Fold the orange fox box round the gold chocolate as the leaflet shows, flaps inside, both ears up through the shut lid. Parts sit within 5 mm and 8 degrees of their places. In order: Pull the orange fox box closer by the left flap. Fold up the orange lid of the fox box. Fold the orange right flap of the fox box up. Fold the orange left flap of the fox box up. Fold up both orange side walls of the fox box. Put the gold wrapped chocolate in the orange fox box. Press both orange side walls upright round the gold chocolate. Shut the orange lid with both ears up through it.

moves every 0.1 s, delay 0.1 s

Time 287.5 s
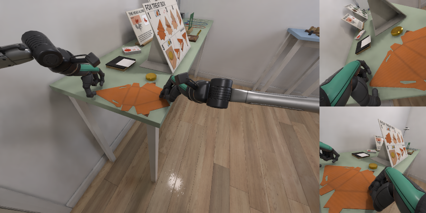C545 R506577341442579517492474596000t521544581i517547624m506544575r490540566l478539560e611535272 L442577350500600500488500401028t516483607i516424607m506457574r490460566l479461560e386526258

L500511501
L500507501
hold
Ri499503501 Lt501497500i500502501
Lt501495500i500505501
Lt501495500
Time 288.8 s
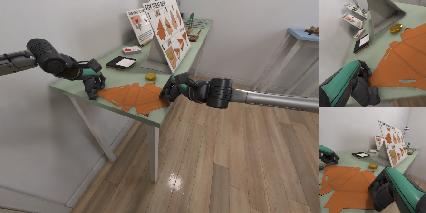C545 R506577341442579517492474596000t521544581i517547624m506544575r490540566l478539560e611535272 L442580350500600501488501401020t517478606i517430607m506456574r490460565l479461559e386528258

L501498500i500505499m500500497r500500497l500500497
L501496501m500500497l500499498
L500495501m500500497r499499498l500499498
Ri499506502 L500495501i501504499m500500497r499499498l500499498e500494499
L500494501
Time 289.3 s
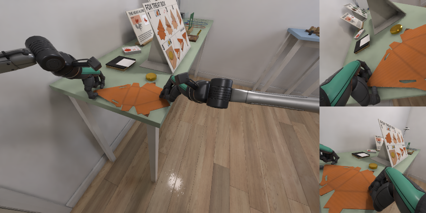C545 R506577341442579517492474596000t521544581i517547624m506544575r490540566l478539560e611535272 L442578350500600500488500401019t516478607i517430607m506456569r490459561l479460555e386527258

L501491501500500499500m500499498r500499498
L501489500499500498500
L502485500499500498500
L504480501499500498500
L507475501500500498500
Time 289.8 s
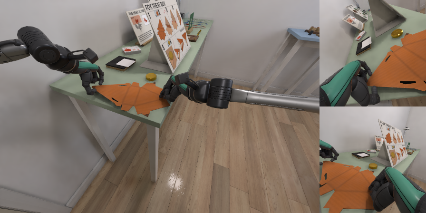C545 R506577341442579517492474596000t521544581i517548625m506544575r490540566l478539560e611535272 L442573350502600500488500401019t516477606i517430607m506455566r490458559l478459554e386525258

L510472500500500498500
L513470499499500498500
L517469499499500498500
Ri498505501 L523470499i500504499e510484508
L527472499500500499500
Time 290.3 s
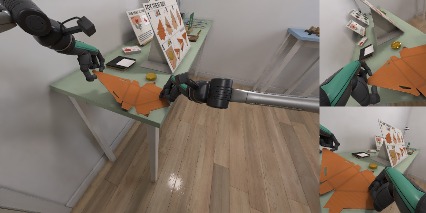C545 R506577341442579517492474596000t521544581i517548625m506544575r490540566l478539560e611535272 L447559349506600499488500401018t517476606i517431607m506455566r490458559l478459554e389521260

L531475498t500498500i500504499
Ri498506502 L534479497i501504499
Ri498507502 L536483497l500500499
L537487497t500497499i501505498e520486513
Ri498506502 L537492496i501505498l501500500
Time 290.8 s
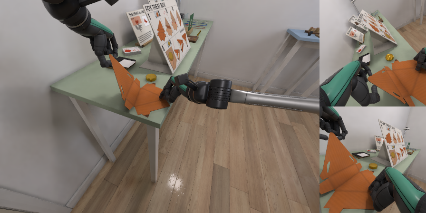C545 R506577341442579517492474596000t521544581i517548625m506544575r490540566l478539560e611535272 L465545347507600499488500401016t517475606i517433608m506455566r490458559l478459553e397514267

L536495497
L535498498t500497500i500503500
L533501497t500496500i500503500
L529504497t500496499i500504499m500500499r500500499l500500499
L524505498t501496499i501504499
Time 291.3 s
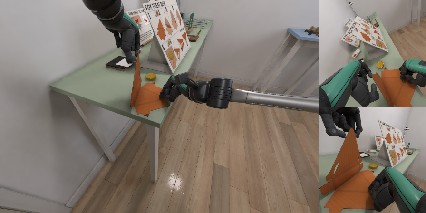C545 R506577341442579517492474596000t521544581i517548625m506544575r490540566l478539560e611535272 L485542345507600499488500401008t517471605i518439606m506455566r490458559l479459553e408509273

L514502500t500502503i499497503m500501501r500500501l500500501
L505497501t499513508i498486507m500501505r500502503l501501504
L501489503t497518509i497479508m500501508r500502507l500501503e505491499
L501484505t496517507i498480507m500500506l501502503e506490499
Ri498505501 L501488504t497511503m500500504r500500504l500501503e504495500
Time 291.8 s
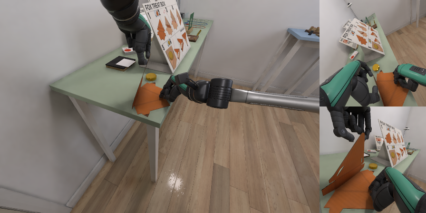C545 R506577341442579517492474596000t521544581i517549625m506544575r490540566l478539560e611535272 L492541344507600499488500401022t516480612i516428613m506457570r490460562l479460556e413507276

hold
Ri499502501 L500501501
Lt501501500l500500501
Ri499501500 Lt502500500
hold
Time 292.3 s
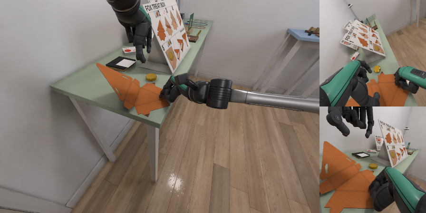C545 R506577341442579517492474596000t521544581i517550625m506544575r490540566l478539560e611535272 L492538345507600499488500401039t514491615i515416617m506457574r490460566l478461559e414506276

Ri499504501
Ri499501500 L500501502
Ri499500500
hold
hold
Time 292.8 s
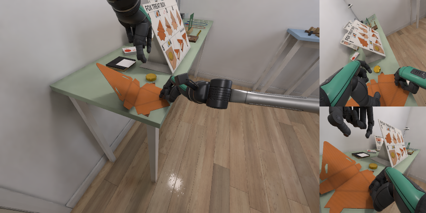C545 R506577341442579517492474596000t521544581i517550625m506544575r490540566l478539560e611535272 L492538345507600499488500401039t515490615i515416617m506457574r490460566l478461559e414506276

Ri500499500 L490506511496501506500
Ri500498499 L480513522492502513500
Ri500497499 L478519527490502515500
Ri500496498 L480521527491502515500
Ri499501500 L483524525491502515500
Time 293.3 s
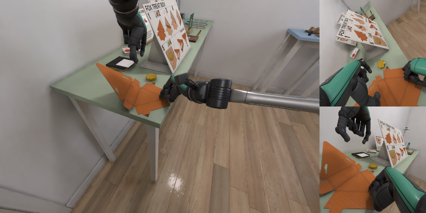C545 R506577341442579517492473596000t521544581i517549625m506544575r490540566l478539560e611535272 L484544353490599488486486402039t515490615i515416617m506457574r490460566l478461559e420507279

Ri500499500 L486528522491502515500
Ri500499500 L489532518491502515500
Ri501493497 L491536514491502515500
Ri501494497 L493538508492503515500
Ri501495498 L495537503492503514500e528516506
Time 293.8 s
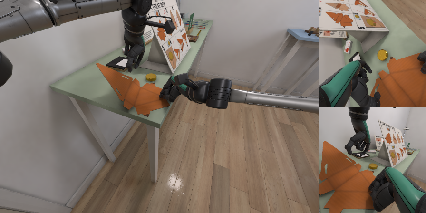C545 R506577341442579517492473596000t521544581i517548624m506544575r490540566l478539560e611535272 L476560362463589472489466407039t515490615i515416617m506457574r490460566l478461559e438514286

Ri501492497 L497530501495501510500e519513503
Ri500495498 L500521500e505509501
Ri501493497 L499511495e491500499
Ri501492497 L499504490
L504496491
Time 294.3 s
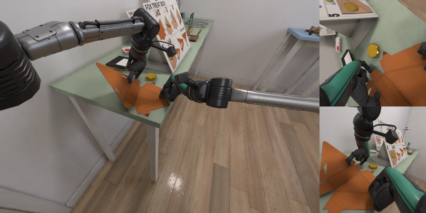C545 R506576341442579517492473596000t521544581i517547624m506544575r490540566l478539560e611535272 L474571361453582467492459409039t515490615i515416617m506457574r490460566l478461559e445519287

Ri502490496 L509493494
Ri502488494 L512493494502501499500
Ri502490495 L511494492503502498500
Ri501492496 L508495490504503497500
L505496489505503496500
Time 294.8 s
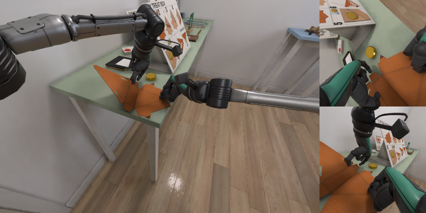C545 R506577341442579517492474596000t521544581i519539621m506544575r490540566l478539560e611535272 L479568357454584471489462408039t515490615i515416617m506457574r490460566l478461559e441516286

Ri502493497 L503498487505504494500
Ri502493497 L501501486505504492500
L497502486504504491500
Ri501496497 L494503487504504491500
Ri501497498 L493505489503503492500
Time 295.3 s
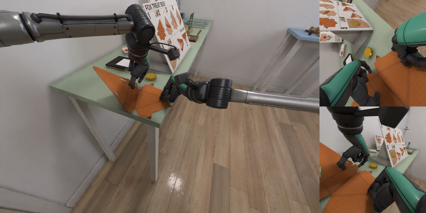C545 R505577341442579517492474596000t521542581i519539621m506544575r490540566l478539560e611535272 L480568350463591483478474406039t515490615i515416617m506457574r490460566l478461559e427514284

Ri501497498 L492506490501502494500
Ri500498499 L493507492500501497500
Ri500499499 L494505494e490499495
Ri500500499 L497496493e495495496
Rt500501500i500501500 L501485491500501499500t500498496i500503496e496490495
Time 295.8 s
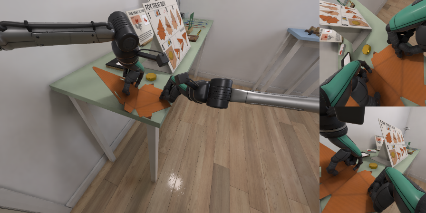C545 R505577341442579517492474596000t521542581i519540621m506544575r490540566l478539560e611534272 L476571345469594487474478406039t515490615i515416617m506457574r490460566l478461559e416515280

Rt500502499i499502500 L502480489506503498500t500495493i500505493e489490491
Ri498505502 L500482487512505497500t500495493i500505492e479493486
Ri498506503 L498485485515506495500t500499500i500501500
L497491482515506495500t501496499i501504499m500500499r500500499l501499499
L496498480514506495500t500498499i500501499m500499500r500499500l501500500
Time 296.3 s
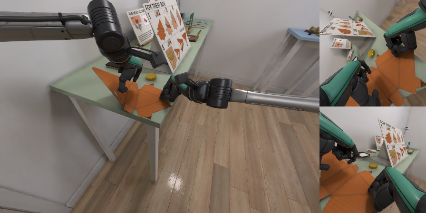C545 R506577341442579517492474596000t521544580i519540621m506544575r490540566l478539560e611535272 L476562339474596506466497406032t515486609i515421611m506457574r490460566l478461559e407511273

L495505480514506495500t501496498i501504498m500500499r500500499
L494509480515506495500t501494498i501505498m500500497r500500497l500500498
L494510481514506495500
Ri498506502 L497507488508504497500t500503500i500497500m500500502r500500502l500500501
L499502496i499495500r500500502l500500502
